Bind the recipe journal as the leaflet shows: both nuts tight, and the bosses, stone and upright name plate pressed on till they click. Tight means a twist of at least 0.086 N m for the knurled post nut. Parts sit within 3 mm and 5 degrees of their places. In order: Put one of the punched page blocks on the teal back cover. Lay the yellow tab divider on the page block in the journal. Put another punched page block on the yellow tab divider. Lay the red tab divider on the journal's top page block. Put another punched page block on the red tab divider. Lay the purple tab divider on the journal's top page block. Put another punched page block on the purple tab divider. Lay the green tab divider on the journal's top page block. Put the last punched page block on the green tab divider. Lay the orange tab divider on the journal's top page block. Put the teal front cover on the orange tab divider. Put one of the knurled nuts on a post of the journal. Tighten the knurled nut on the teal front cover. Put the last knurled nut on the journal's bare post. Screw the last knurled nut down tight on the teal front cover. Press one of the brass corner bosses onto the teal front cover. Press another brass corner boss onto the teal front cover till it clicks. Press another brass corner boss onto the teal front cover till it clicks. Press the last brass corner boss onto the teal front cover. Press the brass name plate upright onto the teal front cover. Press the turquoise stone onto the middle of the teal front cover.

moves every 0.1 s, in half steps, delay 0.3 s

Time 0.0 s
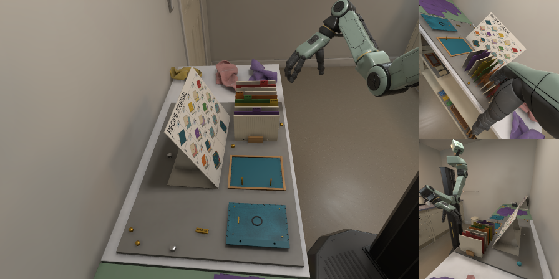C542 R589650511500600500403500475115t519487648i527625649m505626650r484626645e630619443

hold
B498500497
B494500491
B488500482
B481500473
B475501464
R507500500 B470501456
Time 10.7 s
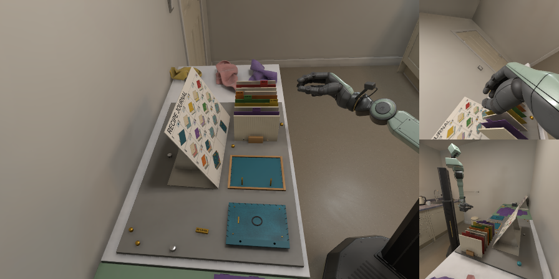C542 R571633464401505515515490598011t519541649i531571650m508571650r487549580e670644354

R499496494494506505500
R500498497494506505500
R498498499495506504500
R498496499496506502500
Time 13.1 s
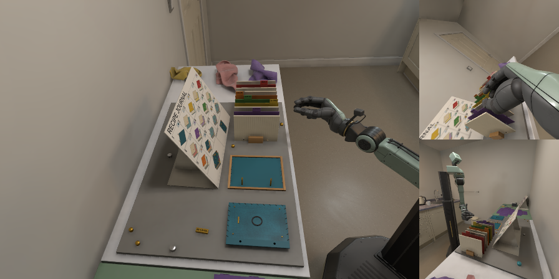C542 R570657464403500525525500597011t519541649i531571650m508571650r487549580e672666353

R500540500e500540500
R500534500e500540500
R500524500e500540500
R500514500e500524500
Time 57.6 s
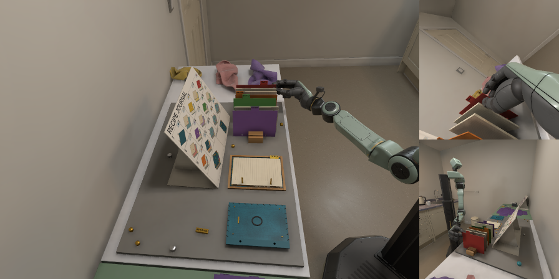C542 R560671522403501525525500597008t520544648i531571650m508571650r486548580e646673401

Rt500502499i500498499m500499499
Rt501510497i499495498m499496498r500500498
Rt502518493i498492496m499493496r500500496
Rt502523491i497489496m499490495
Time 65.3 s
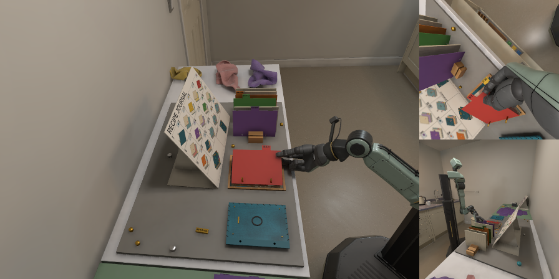C542 R550684430401506513510595531000t519549648i531564650m508565649r487545571e667683360

Ri500501500m500501500
Rt500500499i500501500m500501500
R500500500501498498500t500497500i500503500m500503500
Rt500494500i500506499m500505500r500501503
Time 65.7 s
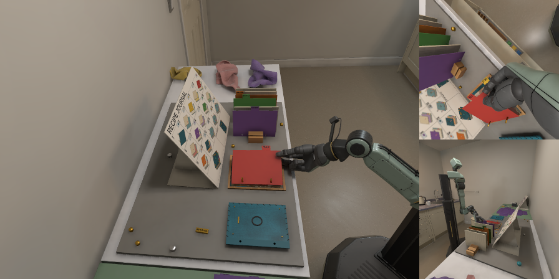C542 R550685430401506513510595531000t519547649i532566650m508566650r487545571e667683360

R500498500500500500500i499505499r500502505
Ri499503500r500502507
Rr500502505
R503504500498500493500r500501504
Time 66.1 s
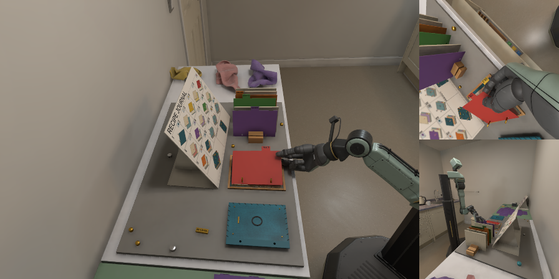C542 R550684430401506512510594531007t519543649i531570650m508569649r486546572e667683360

R503506500495500484500i500499500m501502500r500501502
R503506500493500477500m501502501
R504508501491500473500
R504508501491500473500m500503501
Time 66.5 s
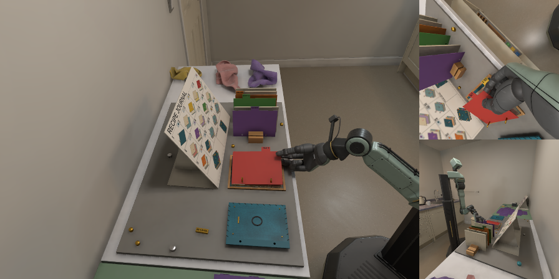C542 R550685430401510513514594530010t519541649i531572650m508570649r486548579e666683361

R506504499491500475500
R512500497493500482500m500501500
R520496497496500489500
R528490496m500499500
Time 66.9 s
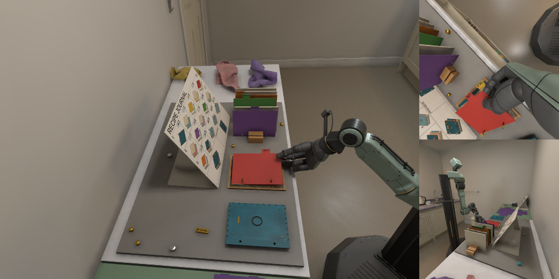C542 R551687430405530512532592524011t519541649i531571650m509571650r486548580e658683366

R531490496
R520494497
hold
hold
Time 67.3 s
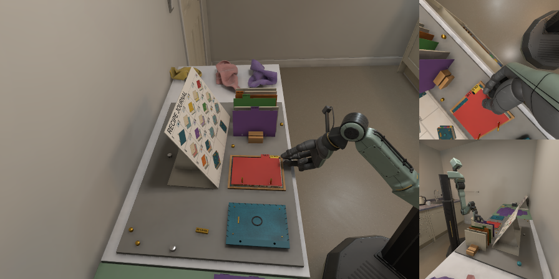C542 R557686429408537511539590521011t519541649i531571650m509572650r486548580e656683368

hold
hold
R507492510508498499500
R513486520517498501500
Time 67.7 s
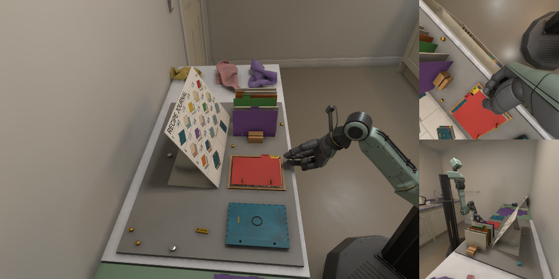C542 R558686429408537511539590521011t519541649i531571650m509571650r486548580e657683367

R512484530524498501500
R509486537532498502500
R505486542536496502500
R505488542536496502500
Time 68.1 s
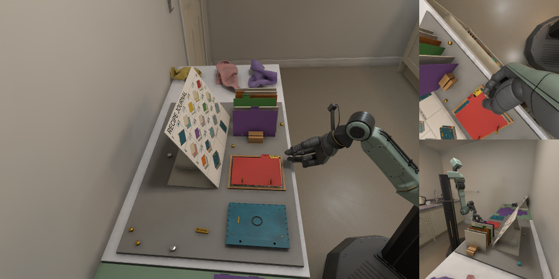C542 R560684432408536513538588530011t519541649i531571650m509571650r486548580e658683367

R505490542536498502500
R504490544535498504500
R504490544535498504500
R504490544536498502500
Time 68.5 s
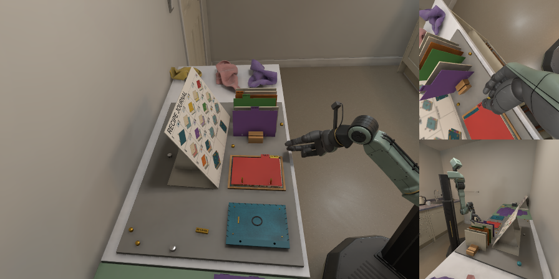C542 R561681442407531518535577553011t519541649i531571650m509571650r486548580e662683364

R507490543536498502500
R505490542535498504500
R505490542535498504500
R507490543536498502500
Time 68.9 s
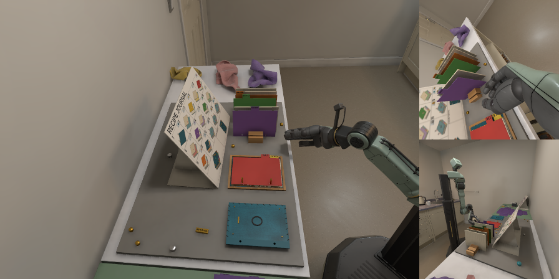C542 R561678452405523523532561573011t519541649i531571650m509571650r486548580e665683362

R507490543536498502500
R507490543536498502500
R507488543536498505500
R507488543535498504500
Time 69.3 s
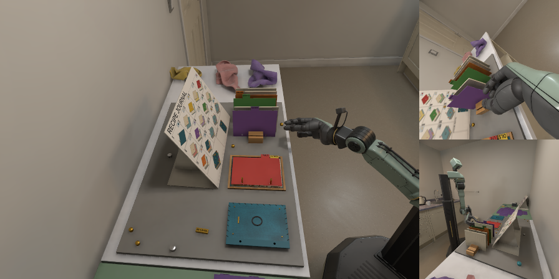C542 R563675461404515525529540587011t519541649i531571650m509571650r486548580e667683360

R507490543533498503500
R504490541530498503500
R502492534523498503500
R499494524516500502500
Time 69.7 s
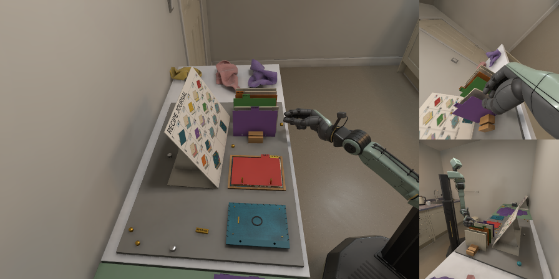C542 R564672471403506525526515595011t519541649i531571650m509571650r486548580e666683361

R500498513
hold
hold
R486500505
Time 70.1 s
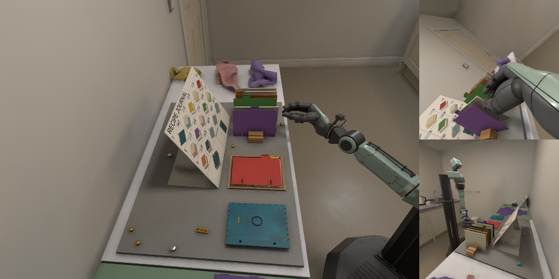C542 R564671477403500525525500597011t519541649i531571650m509571650r486548580e663683365

R471502508
R470502507
R475502503
R479498501
